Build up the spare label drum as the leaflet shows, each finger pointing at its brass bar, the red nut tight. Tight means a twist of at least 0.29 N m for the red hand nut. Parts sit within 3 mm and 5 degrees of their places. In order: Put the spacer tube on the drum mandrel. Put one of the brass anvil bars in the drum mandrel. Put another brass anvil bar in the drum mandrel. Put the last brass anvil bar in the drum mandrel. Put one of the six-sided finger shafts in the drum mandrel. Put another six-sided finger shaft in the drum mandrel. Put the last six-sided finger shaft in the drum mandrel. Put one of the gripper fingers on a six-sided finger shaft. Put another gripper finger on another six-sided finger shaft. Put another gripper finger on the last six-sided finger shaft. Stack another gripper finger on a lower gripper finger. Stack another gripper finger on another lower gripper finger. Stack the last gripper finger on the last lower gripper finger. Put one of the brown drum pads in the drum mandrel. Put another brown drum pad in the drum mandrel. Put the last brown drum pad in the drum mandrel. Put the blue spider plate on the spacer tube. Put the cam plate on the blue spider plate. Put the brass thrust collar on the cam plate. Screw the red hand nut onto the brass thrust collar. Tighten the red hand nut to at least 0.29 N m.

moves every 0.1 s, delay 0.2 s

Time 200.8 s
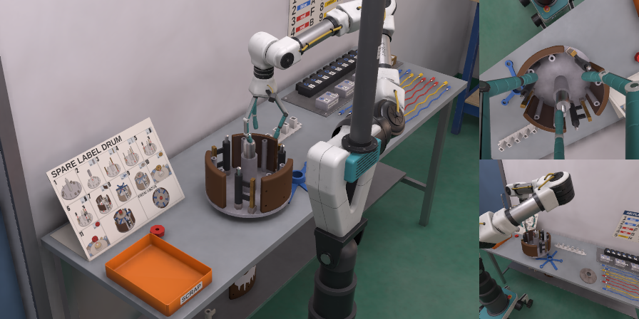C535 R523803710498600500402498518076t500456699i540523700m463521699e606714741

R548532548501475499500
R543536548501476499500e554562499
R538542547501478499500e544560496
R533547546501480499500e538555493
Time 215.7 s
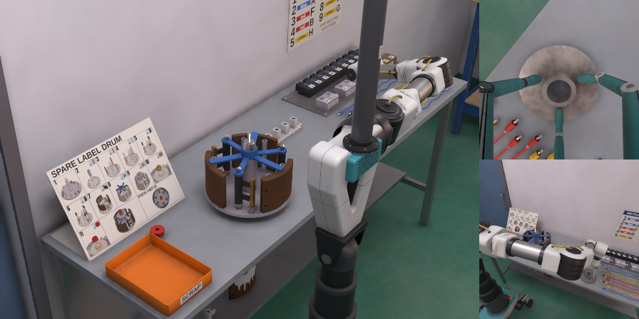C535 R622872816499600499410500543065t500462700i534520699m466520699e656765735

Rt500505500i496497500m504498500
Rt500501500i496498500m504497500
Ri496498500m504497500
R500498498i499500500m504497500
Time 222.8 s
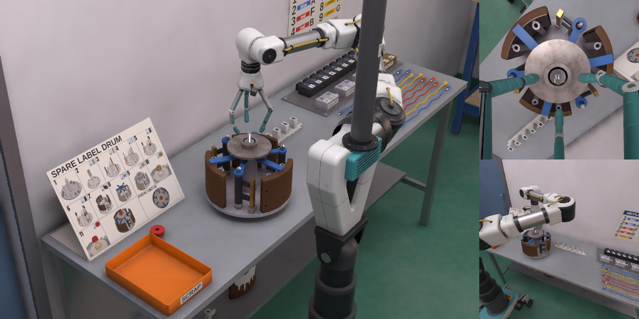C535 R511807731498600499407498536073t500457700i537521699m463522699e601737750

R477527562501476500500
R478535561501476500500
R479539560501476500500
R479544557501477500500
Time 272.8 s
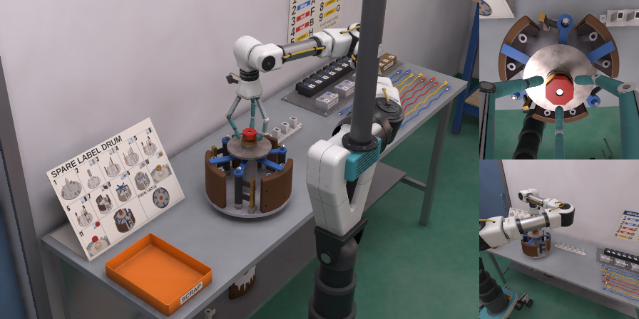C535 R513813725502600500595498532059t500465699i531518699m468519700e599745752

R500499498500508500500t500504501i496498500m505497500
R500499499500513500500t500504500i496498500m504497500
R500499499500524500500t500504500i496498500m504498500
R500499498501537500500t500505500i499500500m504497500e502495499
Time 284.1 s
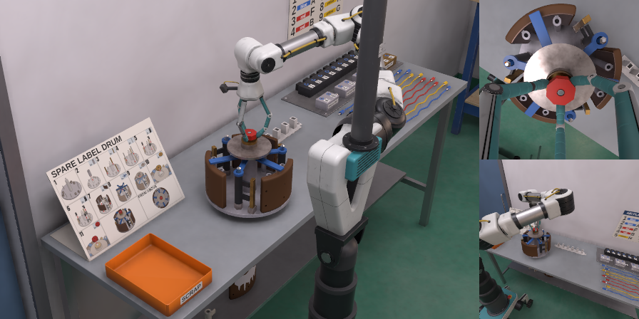C535 R513814725502600500562499579038t500475699i527511699m483514699e599728747

Ri455480481m532474483
hold
hold
R500499499500500500500i455481481m532473483
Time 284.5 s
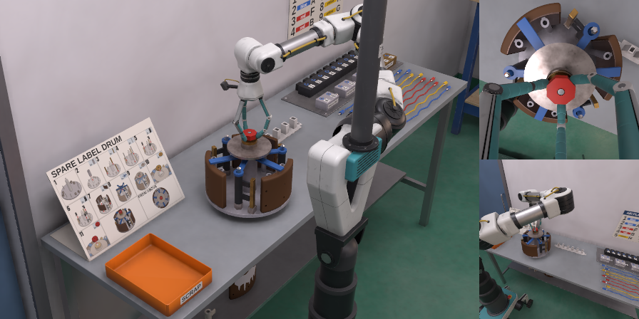C535 R513814725502600499570499571038t500475699i528511699m483514699e599728747

hold
hold
Rt501533488i454482481m531472483
R500499499500500500500
hold
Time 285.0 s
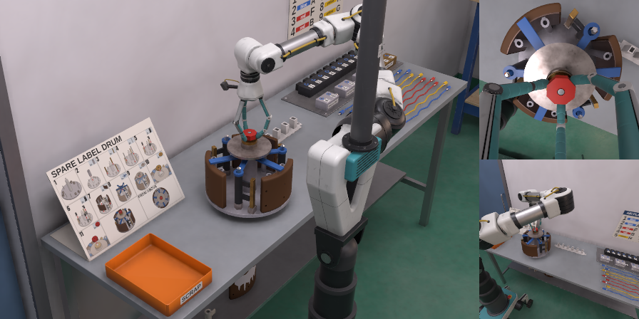C535 R513814725502600500570499572038t500475699i528511699m483514699e600728747

hold
Rt501533488i453483481m531471483
R500499499500500500500t501524493i467487489m523481490
R499498500500498500500t500507498i490496498m507494498
R498498500499492500500t500499500i501500500m500501500
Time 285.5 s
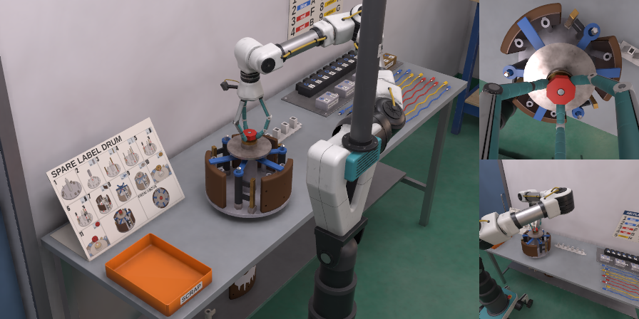C535 R513814725502600500569499573038t500475699i527512699m482513699e600728747

R498498501499479500500t500499500i501500500m499501500
R498498500499464501500t500499500i502500500m499501500
R499498499499448501500t500498500i502501500e503509503
R499498499499437501500t500494500i505504500m496504499
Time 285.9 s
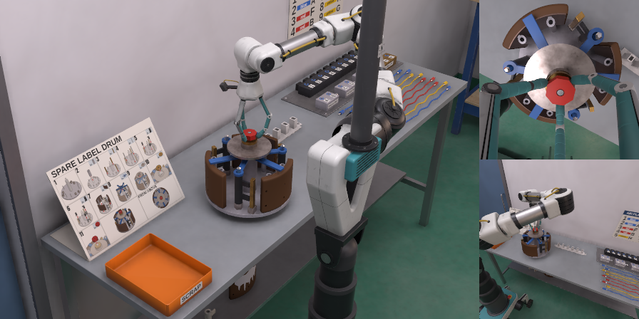C535 R513814725502600499552500586044t500472699i529512699m477515700e600729748

R499499499499430501500t500493500i504505500m493505499e502510503
R499499498499428500500i502504500m491503499
R500499498499428500500t500497500i499502500m495501500e501507502
R501499498499431500500m499499501
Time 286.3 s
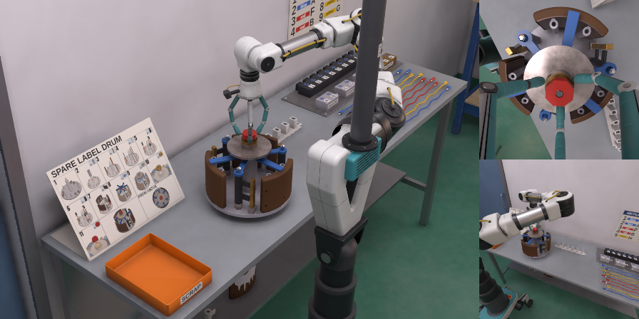C535 R513814725501600499486501599057t500466699i533516699m472519699e600731749

R501499498499441500500
R500499498499455500500
R500499498499474500500
hold
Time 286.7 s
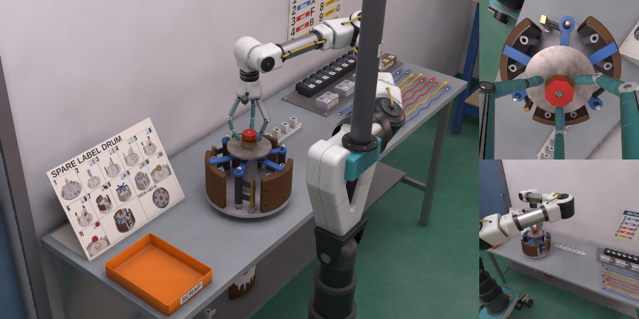C535 R513814725501600499421502561059t500464699i532518699m469518700e600734749

hold
hold
R500499498500501500500i500501501m501499500
R500499498500507500500t500504501i496499501m505497500
R500499498500514500500i496498500
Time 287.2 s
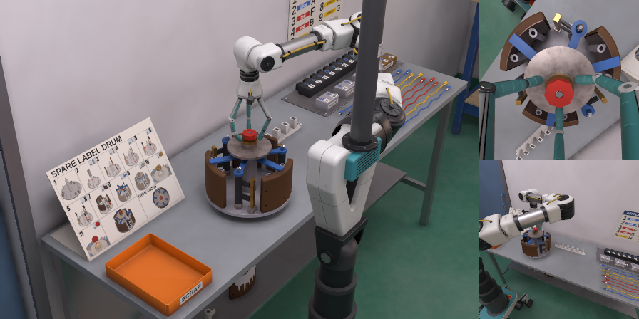C535 R513814725502600499412502548059t500464699i532518699m469518700e600735750

R500499499501520500500t500505500i495497500m505497500e503496499
R500498499501522500500t500506500i495497500m505497500
R500498498501522500500t500506500m505497500
R500499498500523500500t500505500i495497500m501499500
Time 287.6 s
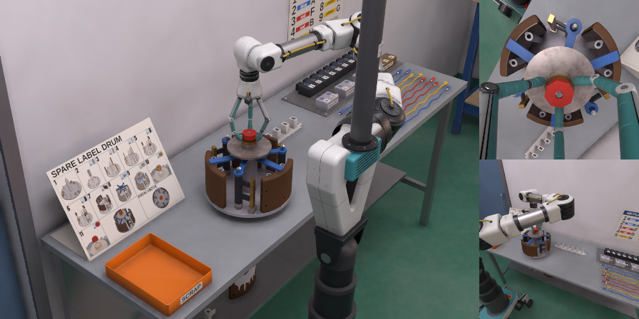C535 R513814725501600499421502561048t500469700i527516700m474515700e600734749

R500499498500527500500t500500499i495497500
R500499498501531500500t500502499i498499499m503497499
R501499498501534499500t500514496i484493495m518489494
R501499498501535499500t500525492i470485488m531481487e502496499
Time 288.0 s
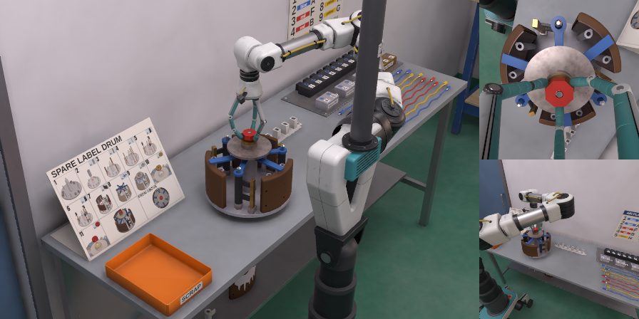C535 R513814725501600498439502579043t500473700i524512700m475515700e600733749

R501499499501535500500t500533487i456480480m542471479
R500498499501536500500t500531488i453484480m538468480
R499498499501536500500t500531489i451488481m533464482
R498498499501535500500i449492480m529461482e501495498
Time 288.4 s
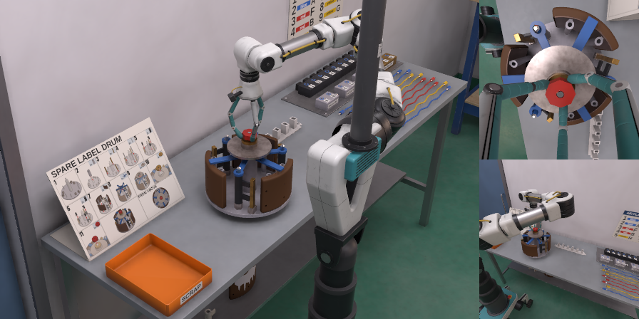C535 R513814725501600499480502598039t500477698i528504699m484521699e600732749

R498498499501528500500i449494481m528460482
R500499499500493500500i448496481m528458481
R500499499i447497481m527457481
Rt501530489i447497481m527456481
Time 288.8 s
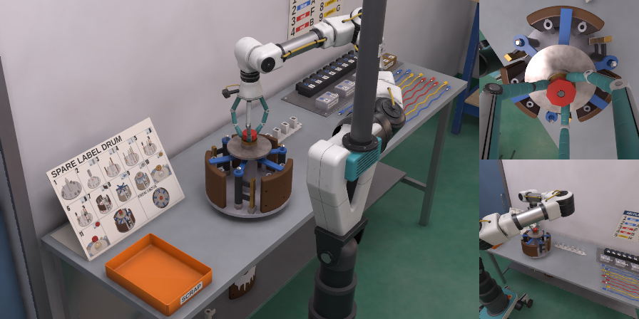C535 R513814725501600499515501599039t500477698i529503699m485522699e600731748

hold
hold
Rt501520494i466491489m525474489
R502498498t500505499i492499499m505493499
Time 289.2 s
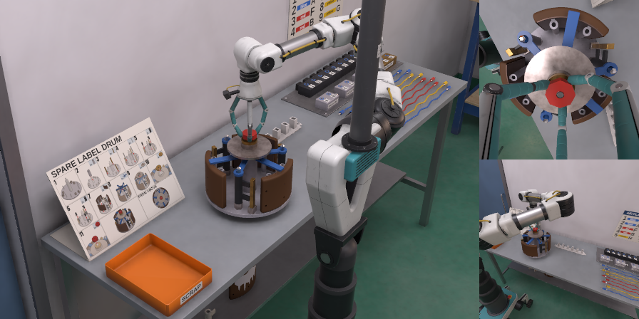C535 R513814725501600499498501600038t500477698i526508699m480519699e600731748

R502497498t500499500i501500500m499500500
R502496498t500499500i501501500m498500500
R501491499t500498500i500501500m498500500
R501483499t500498500i500502500m498500500
R500470499t500493500i502506499m494501499
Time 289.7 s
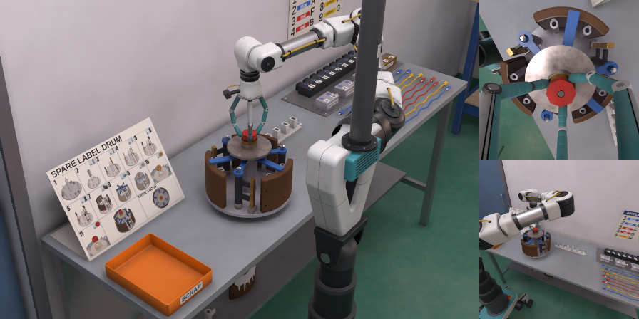C535 R513813725501600499499501600045t500475698i530508700m478520700e600731748

R500459498t500487501i507511500m488502500
R500451498t500483501i511513500m485504500
R500449498t500482501i513511500m484506500
R500457498i508506500m489504500
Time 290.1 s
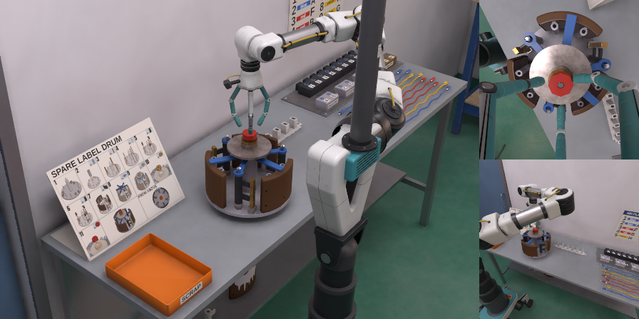C535 R513801725501600499500501600068t500461699i536519700m466522700e601727747

R500468498e502487495
R500481498i501501500
hold
hold
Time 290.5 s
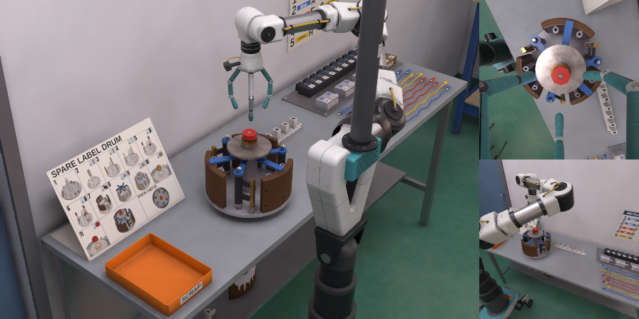C535 R513789725501600499500501600089t500449700i544525700m456526700e601722745

hold
hold
hold
hold
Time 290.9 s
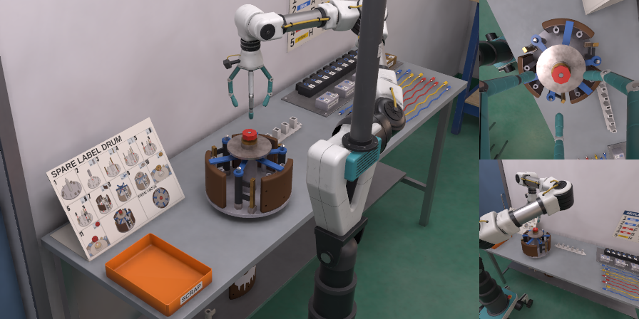C535 R513789725502600499500501600089t500449700i545525700m456526700e601721745

hold
hold
hold
hold
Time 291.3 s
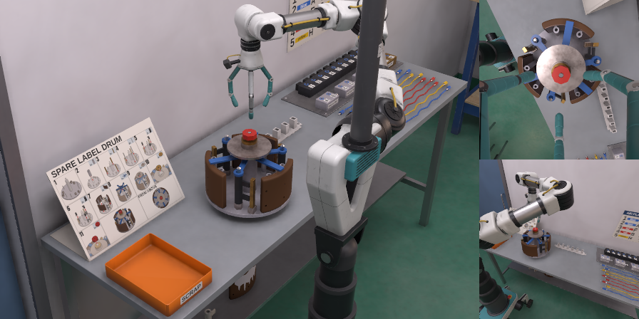C535 R513789725502600499500501600089t500449700i545525700m456526700e601721745

done
